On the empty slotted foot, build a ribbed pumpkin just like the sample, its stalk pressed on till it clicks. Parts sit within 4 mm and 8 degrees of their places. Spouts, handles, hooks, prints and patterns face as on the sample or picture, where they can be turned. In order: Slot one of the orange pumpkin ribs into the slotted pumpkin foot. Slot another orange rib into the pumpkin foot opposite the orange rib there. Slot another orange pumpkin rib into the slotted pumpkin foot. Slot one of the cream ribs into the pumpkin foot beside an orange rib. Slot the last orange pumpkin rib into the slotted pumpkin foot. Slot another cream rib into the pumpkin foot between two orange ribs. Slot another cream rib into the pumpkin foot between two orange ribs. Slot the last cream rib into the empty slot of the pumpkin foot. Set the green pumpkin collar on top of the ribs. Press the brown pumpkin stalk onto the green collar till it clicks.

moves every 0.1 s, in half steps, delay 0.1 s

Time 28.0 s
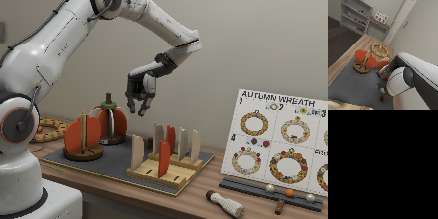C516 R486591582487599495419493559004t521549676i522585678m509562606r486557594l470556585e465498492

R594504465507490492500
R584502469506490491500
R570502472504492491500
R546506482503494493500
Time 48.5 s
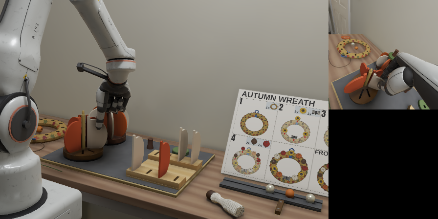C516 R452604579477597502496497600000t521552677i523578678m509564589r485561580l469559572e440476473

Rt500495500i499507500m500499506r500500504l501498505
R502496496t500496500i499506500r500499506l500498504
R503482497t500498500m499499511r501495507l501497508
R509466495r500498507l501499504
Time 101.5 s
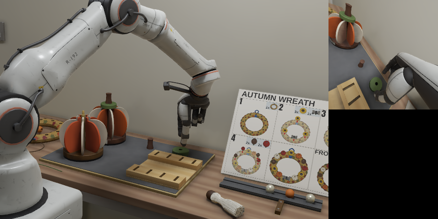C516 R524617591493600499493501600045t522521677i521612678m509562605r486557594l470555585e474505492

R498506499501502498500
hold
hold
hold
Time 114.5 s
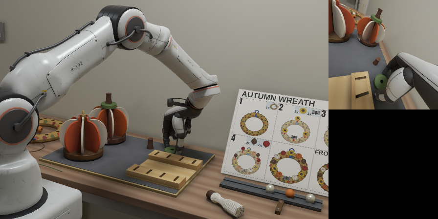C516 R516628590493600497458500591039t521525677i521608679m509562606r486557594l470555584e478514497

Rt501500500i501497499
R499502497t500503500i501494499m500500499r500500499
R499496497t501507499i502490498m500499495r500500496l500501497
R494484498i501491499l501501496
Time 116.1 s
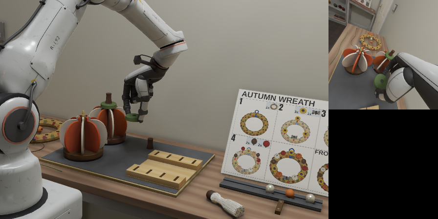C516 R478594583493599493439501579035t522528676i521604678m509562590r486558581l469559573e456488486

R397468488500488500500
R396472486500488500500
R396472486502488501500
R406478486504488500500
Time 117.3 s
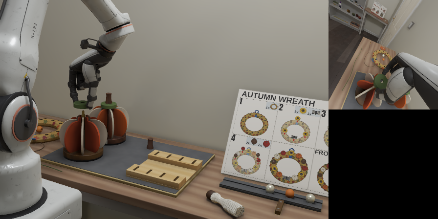C516 R437585577495600494426501568035t522528676i521604678m509564589r486560580l469559572e437476474

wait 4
R502498496
hold
hold
hold
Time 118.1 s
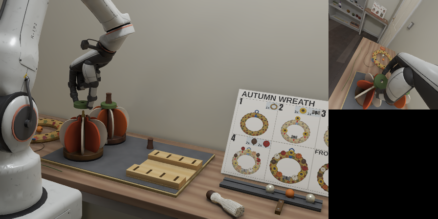C516 R437585577495600495426500568035t522528676i521604678m509564589r486560580l469559572e437476474

R503508497
R504516495
R503516497
R501510498
R501514498
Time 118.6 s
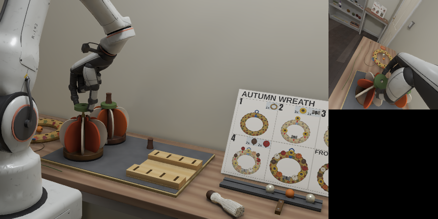C516 R438587577495600495426500568035t522528676i521604678m509564589r486560580l469559572e438477475

R500522496
R502524496
R501520498
R501516498
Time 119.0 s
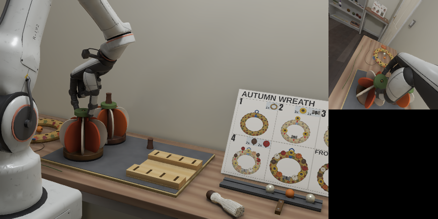C516 R438592577495600495426500568035t522528676i521604678m509564589r486560580l469559572e439478477

R499514497
R499508497
R500504496
hold
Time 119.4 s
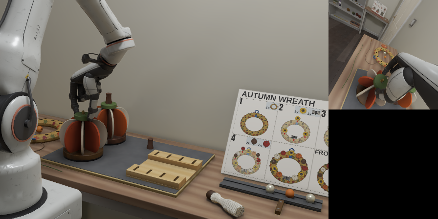C516 R438595577495600495426500568035t522528676i521604678m509564589r486560580l469559572e439479478

hold
R501500498
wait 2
Rt500506499i500495499r500501499
Rt500502500i500498500r500501500
Rt500499500i500501500r500499500
Rt500498500i500501500r500499500
Rt500498500i500502500
Rt500497500i500502500
Rt500495500i500506500m500499503r500500502l500499502
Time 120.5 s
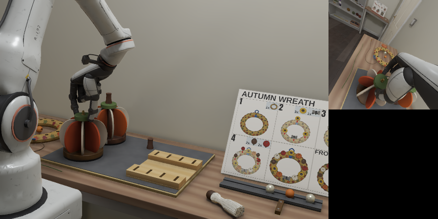C516 R438596577495600495426500568038t522526676i521607678m509564589r486559580l469559572e439479479

Rt500494500i500506500m500499508r500499506
Rm500497510r500499505l500499506
Rm500499510r500498509l502496506
Rm500500508l501498508
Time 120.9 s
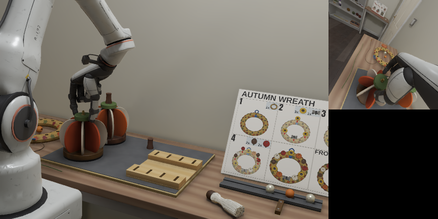C516 R438595577495600495426500568046t522520676i521613678m509561598r486558585l469558576e439479479

Rr500499506
Rm500500503l500501504
Rr500500503
Rl501500502
hold
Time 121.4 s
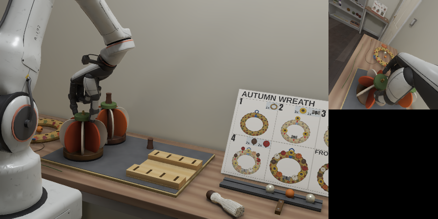C516 R438595577495600495426500568047t522519676i521613678m509561605r486557593l469556584e439479479

hold
R502482496
R503470499499502502500
R517472507500508506500
R531484515498516510500t500503500i501497500
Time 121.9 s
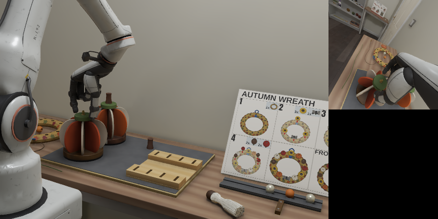C516 R438592577495600495427500568047t522519676i521613678m509561605r486557594l470556585e439478477

R546490521496524516500t499509500i500491500
R554492526496530520500t500512500i500488500
R560492527495530522500t500511500i500488500
R561494525495528522500t500510500i500489500
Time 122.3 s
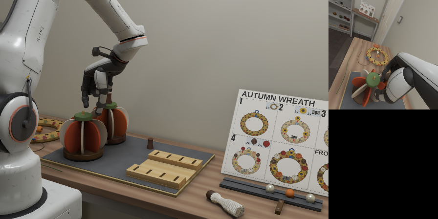C516 R446590582483598494439494579035t521527677i521605678m509561605r486557594l470556585e444480480

R552496517496524520500t500508500i500495500
R539500509498518514500t500503500i500495500
R534500507499516513500t500503500i500498500
R534500507499516513500t500501499i500496499r500500499l500500499
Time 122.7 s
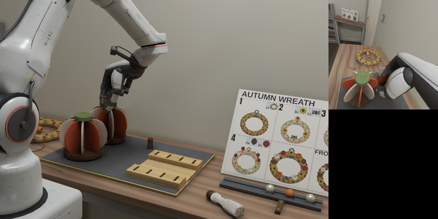C516 R456589587468594495456490589021t521537677i522596678m509561605r486557594l470556585e451485484

R535504504499514513500t501507499i501492498m500500497r500501497l500500497
R536508502499514513500t500501500i500498500m499501501r500501500l500499500
R537512500498514514500t500505499i500495499m500501499r500500499l500500499
R537512500498514514500t499498501i499504501m500500502r500500502l500500502
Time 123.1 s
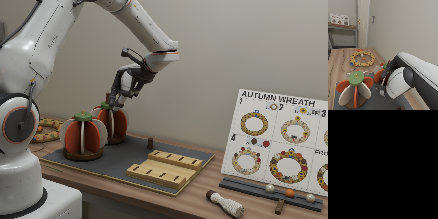C516 R464590589458591498467487594013t522541676i522590677m509561603r486557592l470556583e456488486

R535514499498516514500m500500501
R534518496497516512500
R532520496497514512500t500499500
R534522496499516513500
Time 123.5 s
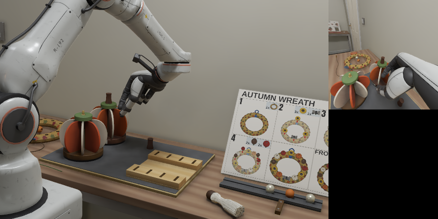C516 R471593589448586501479486597017t521539677i522593678m509562605r486557594l469555585e462492487

R543530496498522516500
R554538496496528520500
R557544497495530522500
R556546499496530520500
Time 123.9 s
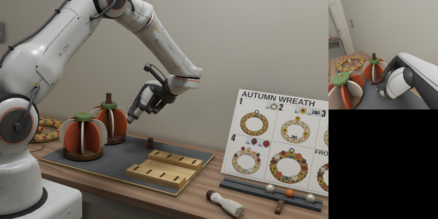C516 R480599590439579508497487599017t521539676i522593678m509562605r486557594l469556585e469497488

R553544502496532520500
R552542504499532519500
R553540507499532519500
R552540506497530518500
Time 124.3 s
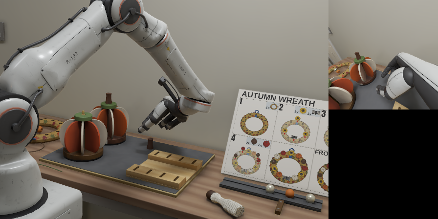C516 R491609591430568521521492597017t521539676i522593678m509562605r486557594l469556585e477505489

R545536507498528516500
R536532508498524514500
R523526507498518510500
R512518507500512504500
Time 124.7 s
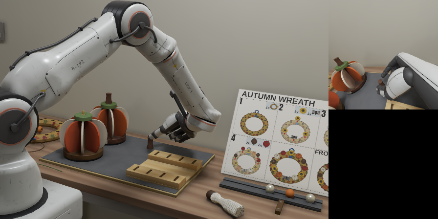C516 R501617594427559534541499591017t521539676i522593678m509562605r486557594l469556585e482512490

R502510505
R497502501500502500500
R498498499m499500500
hold
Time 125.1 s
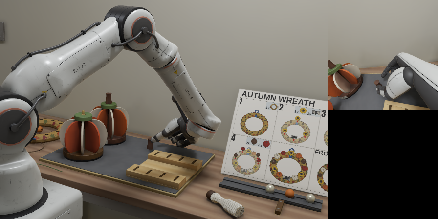C516 R503619596427557538546500589017t521539676i522593678m509562605r486557594l469556585e483514491

Ri500501500
hold
Ri500501500
hold
Rm499500500
Ri501500500
R498498499
hold
Rm499500500
R498498499
Ri500501500
Ri501501500
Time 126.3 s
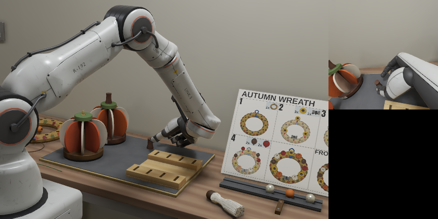C516 R503619596427557538546500589018t521539676i524593678m507562606r486557594l469556585e483514491

R493502501
R484510507
R477518510m499500500
R476522512
R479520509t500504500i499498500
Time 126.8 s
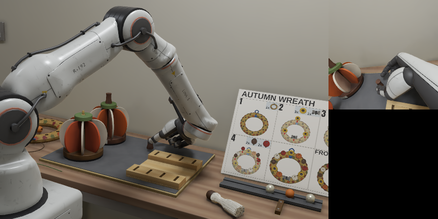C516 R500622597427557538546500589018t521539676i525594678m507562606r486557594l469556585e482515493

R485514505i500498500
R492506503t500504500i500498500
R496502500t500504500i500497500m499500500
R498500499i500497500
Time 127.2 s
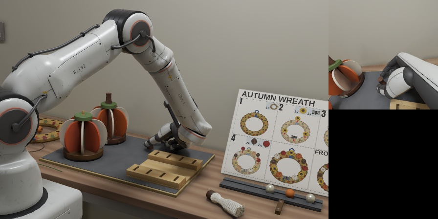C516 R497625599427557538546500589013t521543676i525593678m506562605r486557594l469556585e482517495

Rt500504500m499500500
Rt500504500i501496500
Rm499500500
Rt500504500i501497500
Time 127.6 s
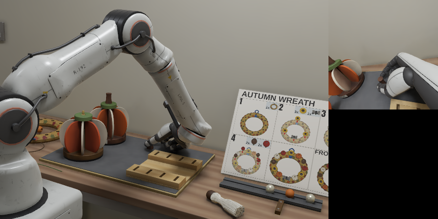C516 R497626599427557538546500589008t522547676i526590678m505562605r486557594l469556585e482517495

Rt500504500i500495500
Rt500501500i499498499m501500500
R496492498t500506498i498492497m502500498r500500497l501500498
R494480498500498500500t501511496i499487495m502499495r500500496l501501496
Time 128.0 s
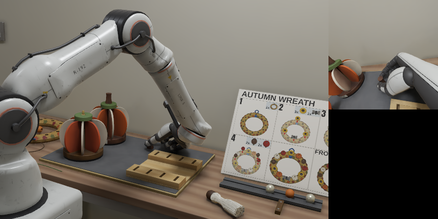C516 R497626599427557538546500589004t522550677i527588679m505562605r486557594l469556585e482517495

R483466493500496500500t502514495i500486496r500500496
R465454486497492501500t502514495m501500495r500500496l501501496
R446444478497488503500t502514496i500487496m501500496r500500496l501501496
R437436474496484505500m501500496r500500496
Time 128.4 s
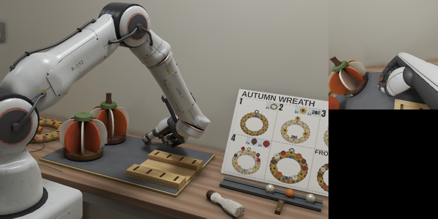C516 R493619597426557535544501590002t521550676i525586678m507561600r486557589l470557581e479511493

R433430473498482506500m501500496r500501496l500501497
R433428473500480504500m501500496r499501496l500500497
R429428473501478503500i500487496m501500496r499501496l500501497
R424432474501480503500m501501496r499501496l500501497
